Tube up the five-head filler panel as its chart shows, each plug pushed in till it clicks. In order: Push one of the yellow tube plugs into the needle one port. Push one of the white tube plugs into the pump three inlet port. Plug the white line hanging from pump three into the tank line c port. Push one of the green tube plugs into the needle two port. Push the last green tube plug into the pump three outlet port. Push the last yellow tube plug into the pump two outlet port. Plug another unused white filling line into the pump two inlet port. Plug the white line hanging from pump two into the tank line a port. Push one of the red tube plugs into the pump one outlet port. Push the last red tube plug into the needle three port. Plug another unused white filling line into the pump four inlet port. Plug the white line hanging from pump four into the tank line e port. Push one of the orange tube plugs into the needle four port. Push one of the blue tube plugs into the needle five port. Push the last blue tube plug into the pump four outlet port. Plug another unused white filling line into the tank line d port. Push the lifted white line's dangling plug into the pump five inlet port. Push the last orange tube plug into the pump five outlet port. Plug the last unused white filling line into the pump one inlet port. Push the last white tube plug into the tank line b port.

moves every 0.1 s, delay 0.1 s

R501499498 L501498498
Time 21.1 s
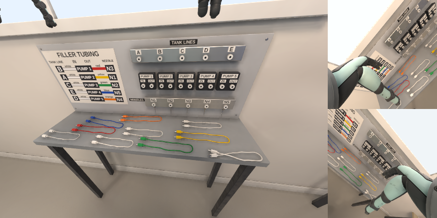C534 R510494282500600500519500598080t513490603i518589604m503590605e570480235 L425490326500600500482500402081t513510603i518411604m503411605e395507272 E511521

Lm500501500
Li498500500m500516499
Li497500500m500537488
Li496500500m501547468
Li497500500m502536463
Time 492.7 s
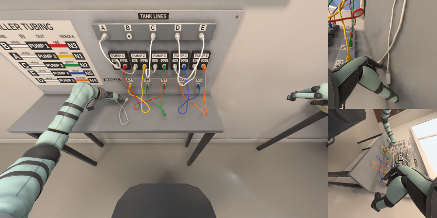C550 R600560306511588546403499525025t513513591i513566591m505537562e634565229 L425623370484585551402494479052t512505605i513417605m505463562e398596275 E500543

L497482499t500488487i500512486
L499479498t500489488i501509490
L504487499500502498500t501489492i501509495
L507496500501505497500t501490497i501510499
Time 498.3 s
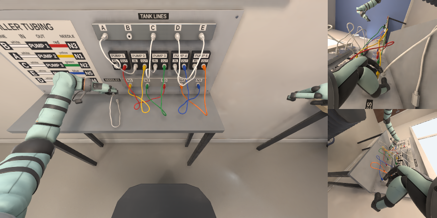C550 R600560306511588546403499525025t513513591i513566591m505537562e634565229 L430599362535582545407536506003t514472589i518451591m505462553e393589276 E500543

L503452497497496487500
L510456506498497489500
L515463515499498492500
L517477518t503492497i502509495
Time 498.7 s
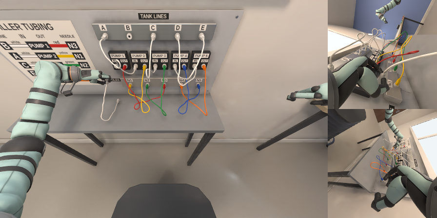C550 R600560306511588546403499525025t513513591i513566591m505537562e634565229 L433579363546577544414551500003t513472589i515451591m505462553e393583281 E500543

L515489517t503493498i501508496
L509495512500500499500t503492497i502509495
L504497506t503490496i502510494
Lt502491497i502509495
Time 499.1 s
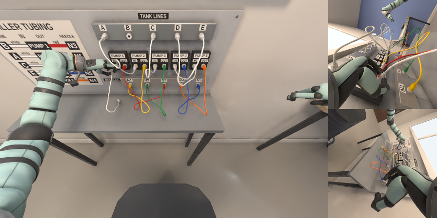C550 R600560306511588546403499525025t513513591i513566591m505537562e634565228 L438575369548576544415553499003t514472590i515451592m505462553e397580286 E500543

Lt502495499i501506497m500500499
hold
Lt502495498
hold
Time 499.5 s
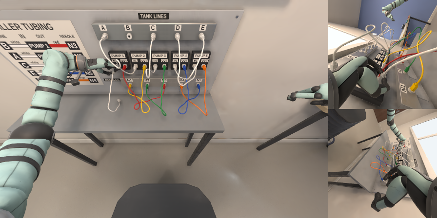C550 R600560306511588546403499525025t513513591i513566591m505537562e634565229 L439575370547576544415553499004t514473590i515450592m505462552e398580286 E500543

hold
hold
L500499502
L500499504
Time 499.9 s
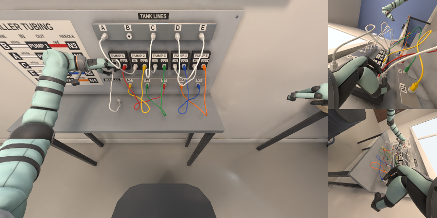C550 R600560306511588546403499525025t513513591i513566591m505537562e634565228 L439575370547576544415553499004t514472590i515450592m505462552e398580286 E500543

L500499505
L500498504
L500498504
L499497503
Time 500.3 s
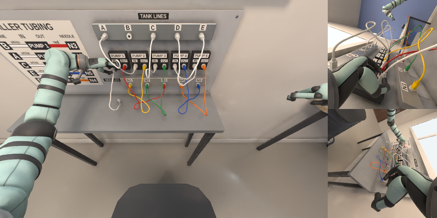C550 R600560306511588546403499525025t513513591i513566591m505537562e634565228 L439575372548576544415553499004t514472590i515450592m505462552e400578288 E500543

L499496503
L499496504
Lt500494498i501507496
Lt500492497i501508495
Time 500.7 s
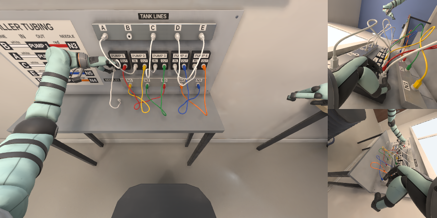C550 R600560306511588546403499525025t513513591i513566591m505537562e634565229 L439574374548576544415553499004t516472590i515450592m505462552e401577290 E500543

Lt500491497i502509495
Lt500490496i502510494
Lt501487494i503513492m500500501
L499499502t501482490i503518488
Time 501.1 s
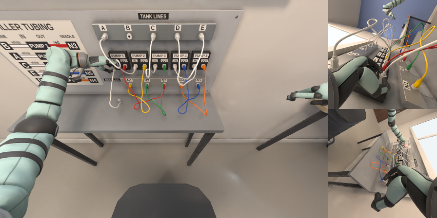C550 R600560306511588546403499525025t513513591i513566591m505537562e634565229 L439574374547576544415553499003t515472590i515451592m505462552e401577290 E500543

L498499504
L498498505t502481489i504518487
L499498505
L499499505t501481490
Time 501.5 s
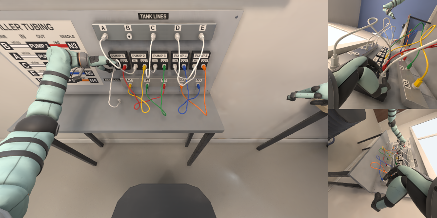C550 R600560307511588546403499525025t513513591i513566591m505537562e634565229 L438574376547576544415553499003t516472590i516451592m505462553e402576292 E500543

L498500505
L499500505
L500499505
hold
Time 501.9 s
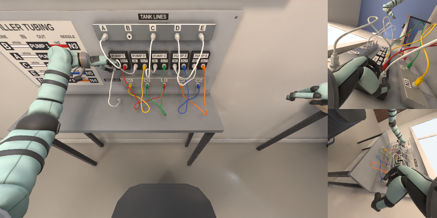C550 R600560307511588546403499525025t513513591i513566591m505537562e634565229 L438575377547576544415553499003t516472590i516451591m505462553e402575292 E500543

L499498503
hold
L499498504
hold
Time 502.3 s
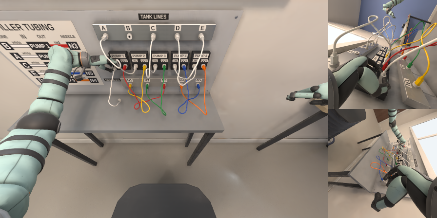C550 R600560307511588546403499525025t513513591i513566591m505537562e634565230 L438574378547576544415553499003t516472590i516451591m505462553e403575293 E500543

hold
hold
L499498500t501485492i503515491
L499498497t500487494i502513493
L499498496t501489495i502511494
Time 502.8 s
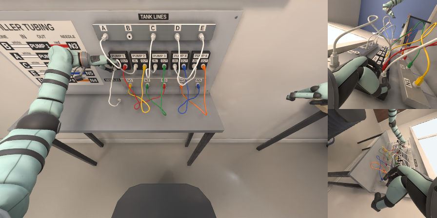C550 R600560307511588546403499525025t513513591i513566591m505537562e634565229 L439574377547576544415553499003t515472590i515451592m505462553e402575292 E500543

L499498497t501492497i502508496
Lt500497499i500503499
L499498499t500501500i499500500
Lt500501500i499499500
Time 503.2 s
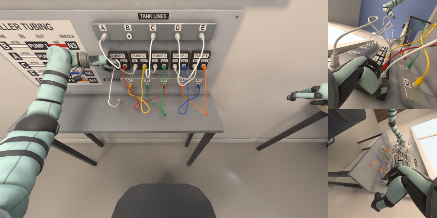C550 R600560306511588546403499525025t513513591i513566591m505537562e634565228 L438574376547576544415553499004t515472590i515450592m505462553e402576291 E500543

Lt501502499i500499499
Lt500502500i500498499
Lt500505500i499494499m500500501
Li499493500m500501505
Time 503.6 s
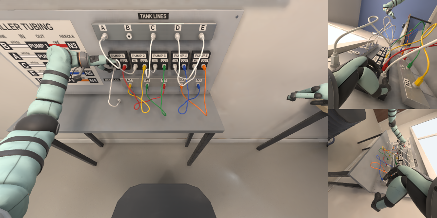C550 R600560306511588546403499525025t513513591i513566591m505537562e634565228 L438574376547576544415553499009t515476590i515447591m505462553e402575291 E500543

Lt499502500i499496500m500500505
L499498497i500499500m500500505
L496494492m500500505
L490489485
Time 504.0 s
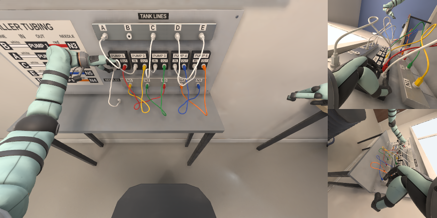C550 R600560306511588546403499525025t513513591i513566591m505537562e634565228 L438573375547576544415553499012t514478590i514443591m505463559e400576290 E500543

L480488478
L471491474500499500500m500500501
L465504477497495502500
L464518483493489504500
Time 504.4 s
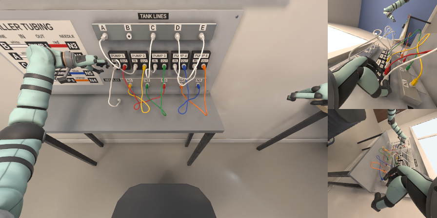C550 R600560306511588546403499525025t513513591i513566591m505537562e634565229 L426571365544578545415552495012t514478590i514443591m505463562e391578282 E500543

L471531493490484505500
L481540501488481505500
L489544506486479505500
L494543508486479504500
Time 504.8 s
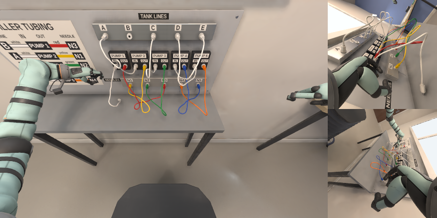C550 R600560306511588546403499525025t513513591i513566591m505537562e634565229 L417589365526588540417542463012t514478590i514443591m505463562e386583273 E500543

L500544509487479502500
L507544509487480501500
L513541509490483500500e513515503
L516536508493488499500e516516504
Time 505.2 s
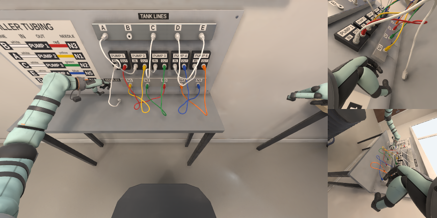C550 R600560306511588546403499525025t513513591i513566591m505537562e634565229 L418608369515595528432531434012t514478590i514443591m505463562e389589272 E500543

L516527506496494500500
L513518504499498500500
L508511502
L504505501
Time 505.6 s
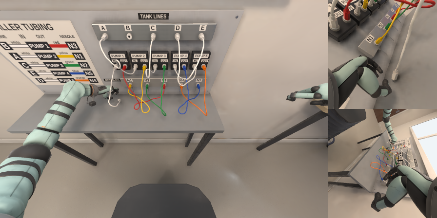C550 R600560306511588546403499525025t513513591i513566591m505537562e634565229 L424618371515596525436529429012t514478590i514443591m505463562e394593274 E500543

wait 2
L500498499
hold
L501500498
L505505497
